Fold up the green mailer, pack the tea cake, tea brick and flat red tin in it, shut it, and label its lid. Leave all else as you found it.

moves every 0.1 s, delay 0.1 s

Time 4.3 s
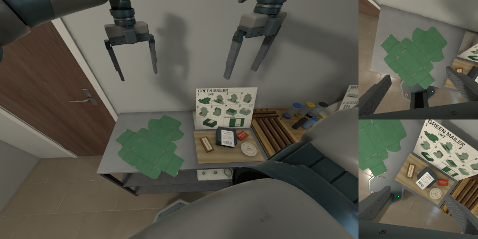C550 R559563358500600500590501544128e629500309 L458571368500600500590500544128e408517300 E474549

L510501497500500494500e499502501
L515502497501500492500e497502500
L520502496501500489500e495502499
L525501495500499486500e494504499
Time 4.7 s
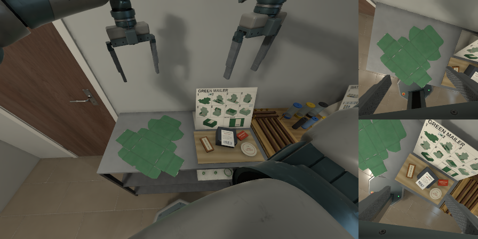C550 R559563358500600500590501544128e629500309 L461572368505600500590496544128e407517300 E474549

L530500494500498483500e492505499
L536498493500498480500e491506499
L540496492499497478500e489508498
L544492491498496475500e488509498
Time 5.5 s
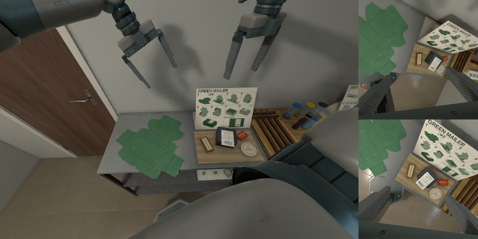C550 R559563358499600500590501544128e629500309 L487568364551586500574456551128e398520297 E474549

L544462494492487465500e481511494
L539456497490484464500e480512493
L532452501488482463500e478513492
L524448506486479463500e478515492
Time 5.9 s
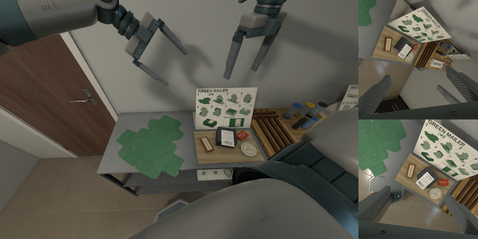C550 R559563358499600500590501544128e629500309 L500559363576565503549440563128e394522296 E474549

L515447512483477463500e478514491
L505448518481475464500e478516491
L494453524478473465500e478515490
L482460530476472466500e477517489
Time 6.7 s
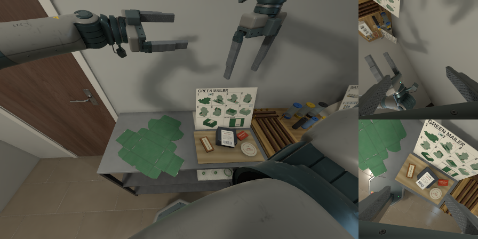C550 R560563358499600500590501544128e629500309 L500532377591506541463471588128e379530288 E474549

L440527533465467477500e479514485
L437543526463467479500e480514485
L435557517462468483500e479516484
L434569507460468485500e480515484
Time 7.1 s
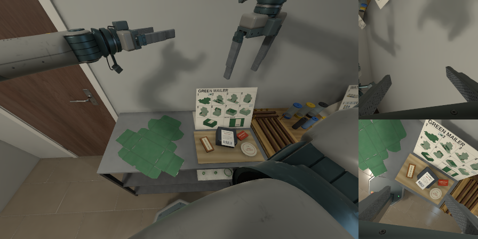C550 R560563358499600500590501544128e630500309 L480540390569506572429523567128e370535282 E474549

L433579497459469488500e481515484
L433587486458469489500e483513484
L432592476458470490500e483513483
L431595467458469491500e483516483
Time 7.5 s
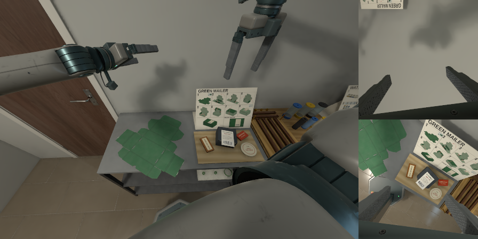C550 R560563358499600500590501544128e630500309 L461562390548529583420552528128e365540278 E474549

L430594459458469492500e484517483
L430592452459468492500e485521484
L432589447460468492500e486522484
L434584443461467492500e488524486
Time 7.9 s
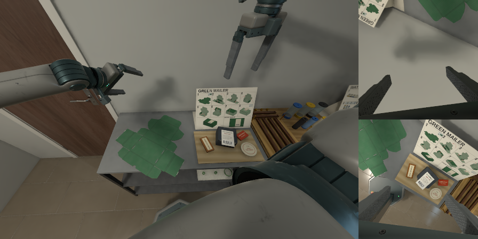C550 R560563358499600500590501544128e630500309 L439592379525562574425561474128e359545272 E474549

L437579440463467493500e489526486
L441571438465467494500e489527485
L446564438468468495500e490527485
L452557439470470496500e491524485
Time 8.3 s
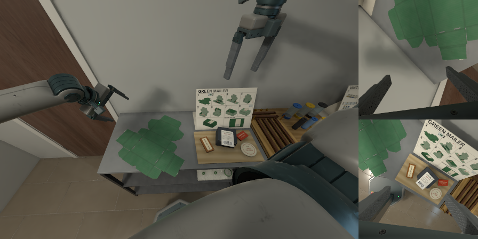C550 R560564358499600500590501544128e630501309 L419619361509587549448546428128e355554266 E474549

L457549442473472497500e493523487
L463541446476474498500e494520488
L469534451479477499500e496518491
L475527457482481499500e496514491
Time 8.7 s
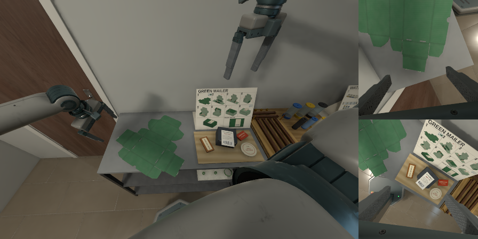C550 R560563358499600500590501544128e630500309 L405635343502598522477522405128e352562261 E474549

L480520464485485500500e498512494
L486515471488489500500
L491510480492492500500
L494505488495495500500
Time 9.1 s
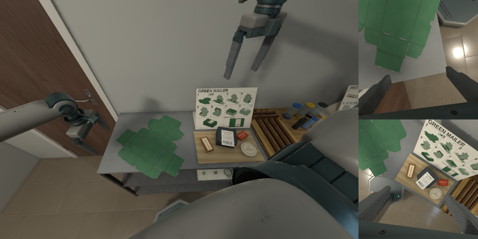C550 R560563358500600500590501544128e630500310 L397644330500600503497503400128e350566257 E474549

hold
hold
L500500498
hold
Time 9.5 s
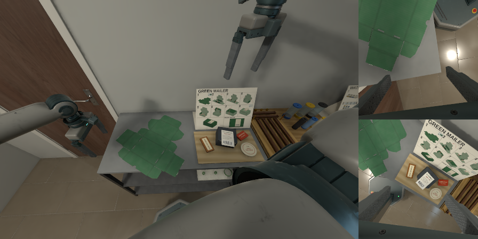C550 R560563358500600500590501544128e630500309 L396645328500600500500500400128e350566257 E474549

hold
hold
L500499498
L500498497
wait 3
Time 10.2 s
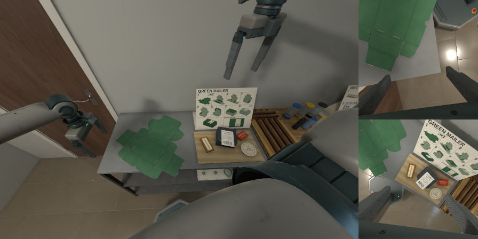C550 R560563358500600500590501544128e630500310 L396645328500600500500500400128e350566257 E474549

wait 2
R498500498500501501500
R496501496499502503500
R492504493498504506500e503504499
R489506491497507509500e505507498
R484507488495509512500e508509496
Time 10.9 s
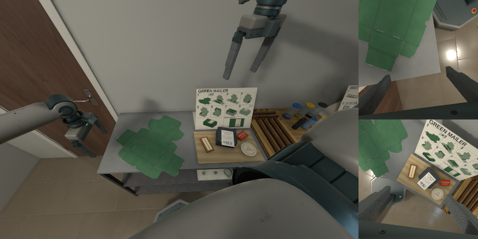C550 R558564357496600499591505542128e631502309 L396645328500600500500500400128e350566257 E474549

R480508486493512516500e510513496
R475507485492514519500e512515495
R470506483490517521500e514519495
R465504482487519524500e515522495
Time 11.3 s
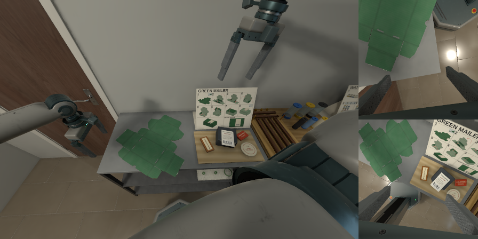C550 R553566354481598494593520531128e634505307 L396644328500600500500500400128e350566257 E474549

R460501481484522526500e516526496
R456496483481524528500e517528496
R453490485478526530500e517532497
R451483487474528532500e517537498
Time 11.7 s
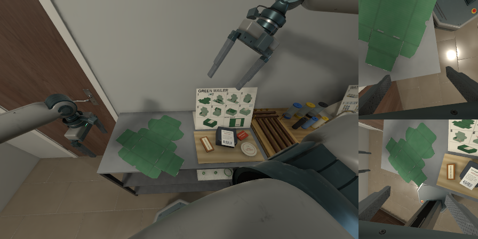C550 R541567349453587486588548504128e639512305 L396644328500600500500500400128e350566257 E474549

R451477491470529533500e516541500
R452471496465530533500e514543502
R455467502460530533500e511545505
R458464509455530533500e508547508
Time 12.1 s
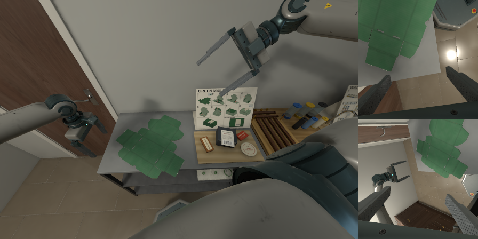C550 R525561346422560483561569461128e645524304 L396644328500600500500500400128e350566257 E474549

R462464516451529532500e506550511
R466467523447528531500e503553514
R470474528442526529500e498553518
R472483533438524527500e494551522
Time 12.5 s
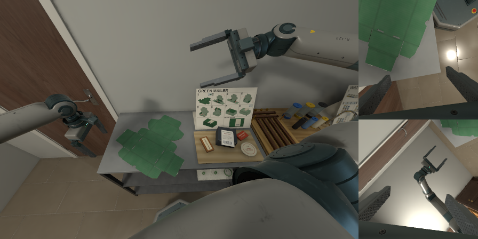C550 R513550351403521492518549415128e648539306 L396644328500600500500500400128e350566257 E474549

R473496535435521524500
R472510536432519520500
R469526532431516516500
R466540525429514513500
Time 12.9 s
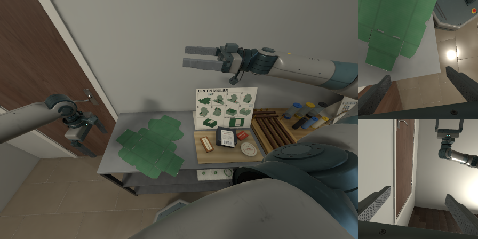C550 R504547362401494512489482402128e645554313 L396644328500600500500500400128e350566257 E474549

R462553515429513508500e472535536
R460567504429511503500e469529537
R459581494428510498500e465525539
R460592484427511493500e461523541
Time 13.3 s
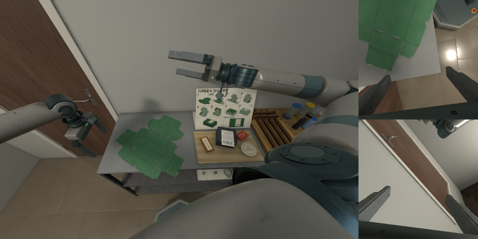C550 R493561369405498530484418444128e638566323 L396644328500600500500500400128e350566257 E474549

R466592478431512490500e461518539
R473589472436514487500e459514538
R481585468441516484500e459511536
R489580463447517481500e460508534
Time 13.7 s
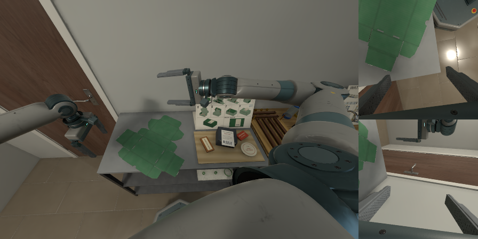C550 R481590364410531530475405521128e627573335 L396644328500600500500500400128e350566257 E474549

R497575460452518479500e459503532
R504570458457518477500e459500530
R511564457462519475500e459498529
R517557458467519474500e460495527
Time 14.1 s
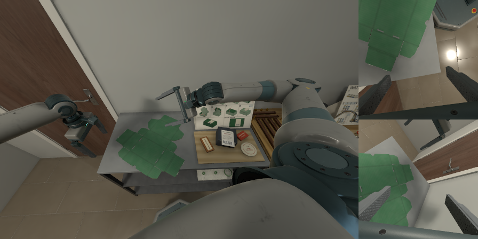C550 R479615353425563519467439572128e614575345 L397644327500600500500500400128e350566257 E474549

R523550460472518473500e460495524
R528543463477518473500e463493522
R532536467482517473500e465492520
R534529471486516474500e468490518
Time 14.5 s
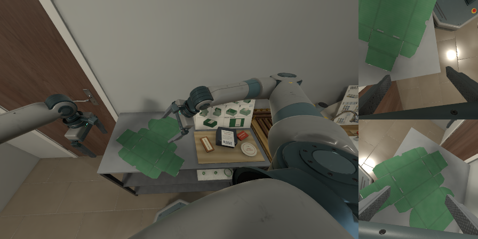C550 R485633340449585507473476593128e603574352 L397644327500600500500500400128e350566257 E474549

R534523475489515475500e469490516
R534518479492514477500e472492513
R532513483495512479500e475490512
R529509487497510481500
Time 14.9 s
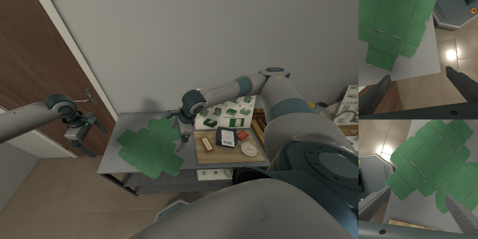C550 R496641332474597501486495599128e594571357 L397644327500600500500500400128e350566257 E474549

R526506490498509484500
R522504492499507486500
R518502494499506489500e488495505
R513501496500504492500e489495504
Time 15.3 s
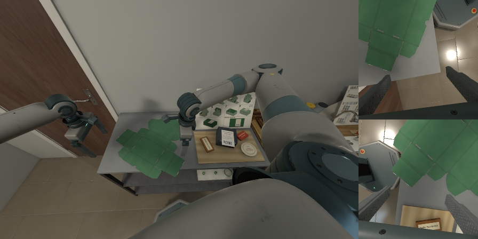C550 R504644329493600500496500600128e588569360 L397644327500600500500500400128e351566257 E474549

R508500497e495494503
Re496498501
hold
hold
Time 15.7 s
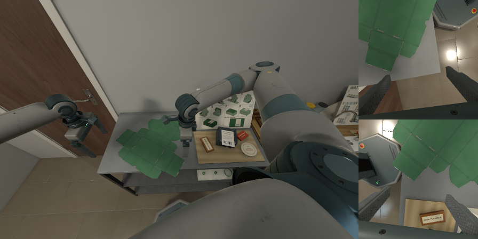C550 R508645328500600500500500600128e585568361 L397644327500600500500500400128e350566257 E474549

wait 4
R501499498
hold
hold
hold
B500501498
B502508490
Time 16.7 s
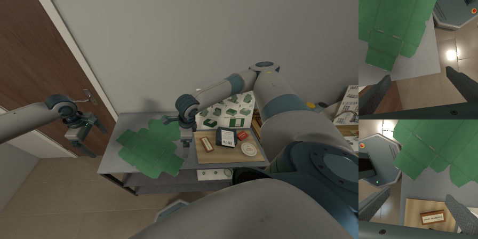C550 R508645328500600500500500600128e585568361 L397645327500600500500500400128e350566256 E474549

R500499499 B505520477
B509533462
B512544450
B515553440
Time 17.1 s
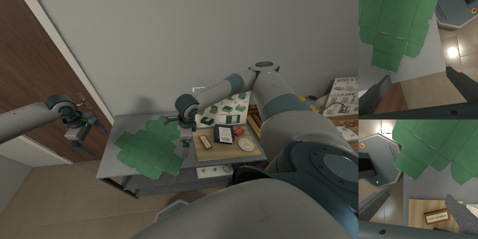C550 R507645328499600500500500600128e583568363 L396644327500600500500500400128e350566254 E474549

B517559433
B518561428
B518561427
B518559429
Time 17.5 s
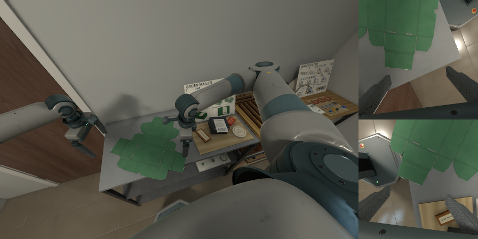C550 R508645328500600500500500600128e585568365 L397645328500600500500500400128e353566254 E474549

B516555435
B514548444
B511539455
B507527468
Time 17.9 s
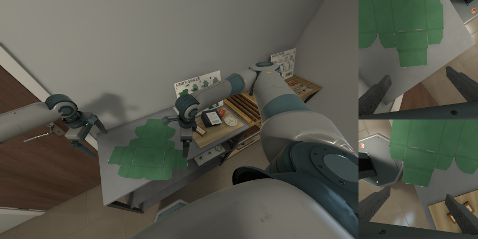C550 R508645328500600500500500600128e586568363 L397645328501600500500500400128e353566255 E474549

B503514482
hold
hold
hold
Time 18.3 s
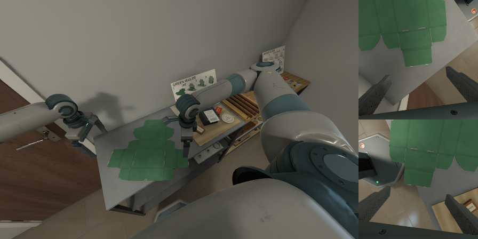C550 R508645328500600500500500600128e586568361 L397644327500600500500500400128e351566257 E474549

hold
hold
hold
hold
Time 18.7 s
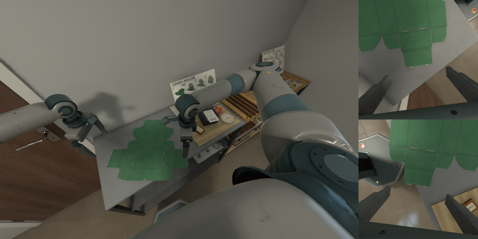C550 R508645328500600500500500600128e585568361 L397645327500600500500500400128e351566257 E474549

hold
hold
E507503
E526512
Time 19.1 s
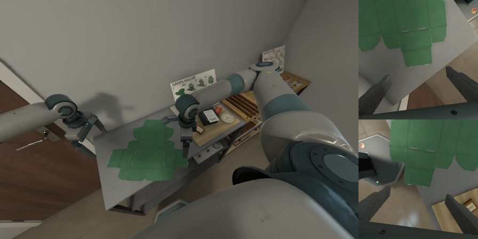C550 R508645328500600500500500600128e585568361 L397644327500600500500500400128e350566257 E474549

E544520
E549522
hold
hold
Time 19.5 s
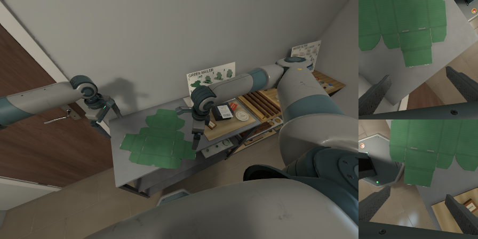C554 R523643326500600500516500599128e605566346 L414643344500600500484500401128e357565281 E483553

hold
hold
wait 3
R505515498500501500500 L505515500500501500500
R509532496 L510532501
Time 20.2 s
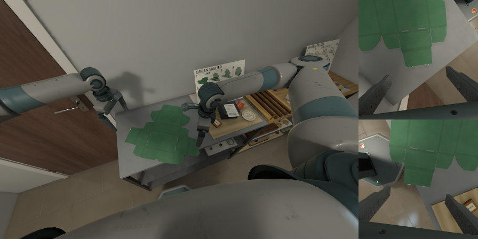C555 R527643325500600500520500598128e610566342 L418643347500600500480500402128e359564287 E486554

R513546495500502500500 L515546502500502500500
R514548495500502500500 L516547503
R511535496 L512535502
R507520497 L507519500501501500500
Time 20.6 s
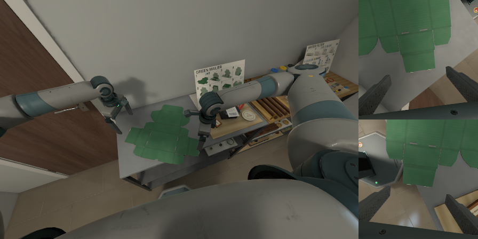C555 R530656324500600500522500598128e613575338 L422656348500600499478499402128e363573290 E486554

R503507498
hold
hold
hold
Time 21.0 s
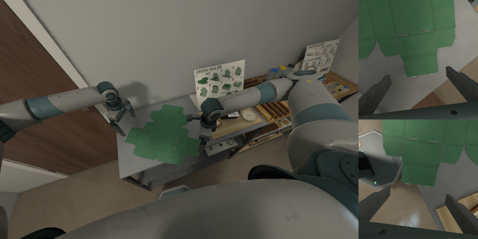C555 R532660324500600500522500598128e614576338 L423659348500600500478500403128e363574290 E486554

R493521500 L493522498500499500500
R488543501500499500500e482525504 L487543497e502520495
R485561501e478535502 L484561495e504529494
R487564501e479535500 L486564496500499500500
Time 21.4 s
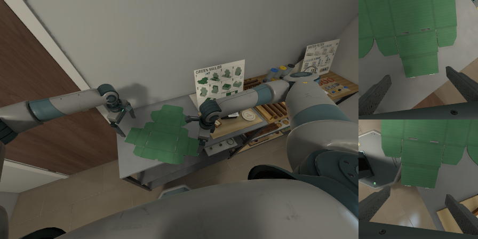C555 R530665324500600500522500598128e612580338 L422665348500600500478500402128e363577290 E486554

R492554500501499500500e485531497 L491554497
R496540499 L496541497
R499526498 L499526498
R500517498 L500518498
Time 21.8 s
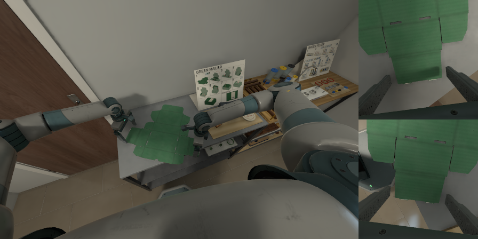C555 R527684324500600500521500598128e606591337 L418684347500600499479499402128e366587288 E486554

R501510499
L500505500
R500502500 L500502499
R500502500500500500485 L500502499500500500485
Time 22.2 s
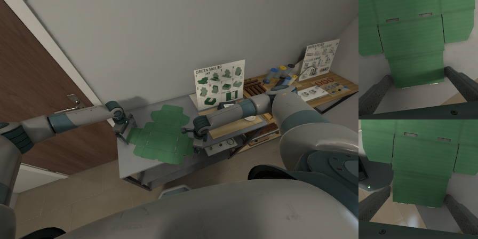C555 R527688324500600500521500598128e606592337 L418688347500600500479500402128e366588288 E486554

hold
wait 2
R500500499 L500501498
R500495501499498500500 L500496495500498500500
R500488505499496500500 L500489492500496500500
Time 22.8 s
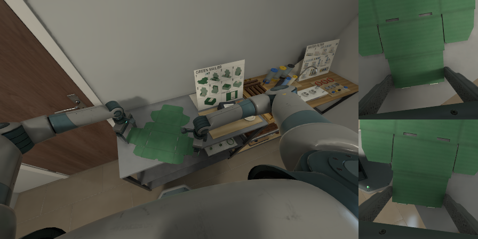C555 R527688325500600501521499598118e606592337 L418688348500600500479500402118e366588288 E486554

R499480510499493500500 L500480487500493500500
R498473514500492501500 L503472484501492500500
R494468518500490501500 L507467479501490499500
R489463522500488501500 L512463476501488499500
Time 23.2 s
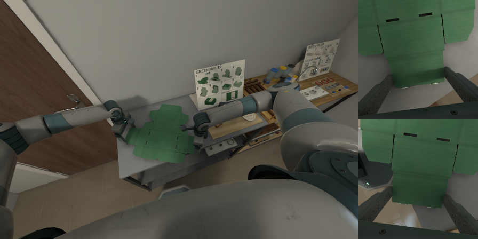C555 R527683327501600500515500599118e607589338 L418683344499600500485499401118e364586286 E486554

R483462524499487501500 L517462475500487498500
R479463523499487501500 L520463475500487499500
R475465522499487501500e479474517 L525465477500487499500e498488502
R471467520500487501500 L529467478500486499500e502489507
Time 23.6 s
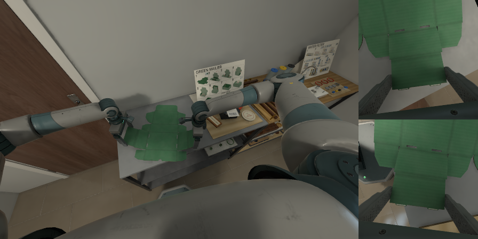C555 R523671336501600500500500600118e603579343 L422671336499600500500500400118e360581283 E486554

R467471517500487501500 L533470480500486499500
R464474515500487500500 L536475482500486499500
R462479511500487500500 L538479486500487499500
R464483509500488500500 L537483490500488500500
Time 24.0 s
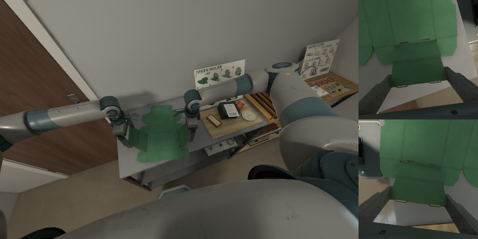C555 R514663341500600500487500599118e596574348 L431663330499600500513500401118e361579286 E486554

R479491506500491501500 L521491492500491500500
R499499505 L503498493
R520508506 L482508491
R532514507 L470514490
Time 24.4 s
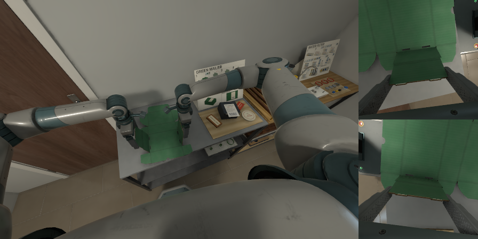C555 R507660344500600500475500597118e590572350 L439660327499600500524500403118e364580288 E486554

R528513506 L472513491
R519509503500500500510 L482508494500500500510
R508504501500500499507 L492504497500500500507
L497501499
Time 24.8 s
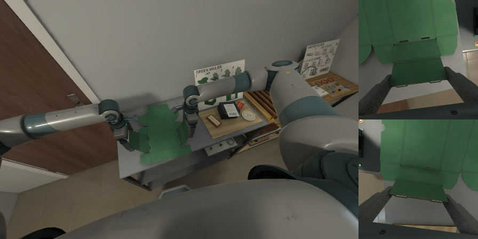C555 R514663346499600500475500597118e597573348 L431663325500600500525500403128e359581283 E486554

R501500500
R500497499501502500500 L500497500500499500500
R499485495500507500500e499491502 L502485502500494500500
R497474491500514500500 L504474507500486500500
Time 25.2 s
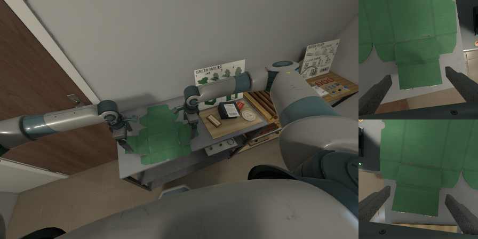C555 R515664346500600500475500597125e597573347 L430664325500600500525500403125e359581282 E486554

R494480483500527500500 L507480515500473500500
R491496476499538500500 L510495521499462500500
R489511471499547500500 L512510526499453500500e518514517
R488517469499551500495 L513517529500449499495e521518517
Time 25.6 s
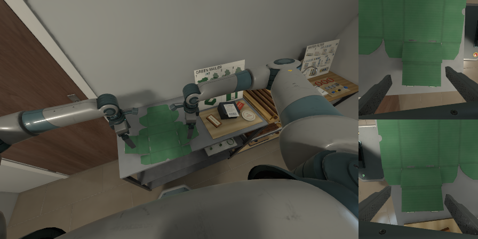C555 R513658343500600500499500600125e596572348 L432659330500600500547500412125e360580285 E486554

R488519468499552500500 L514520530500448499500
R487520468499553501500 L513520530500448499500
R487520468500553501500 L513520529500447499500
R487520468500553501496e487537492 L513520530500447500496
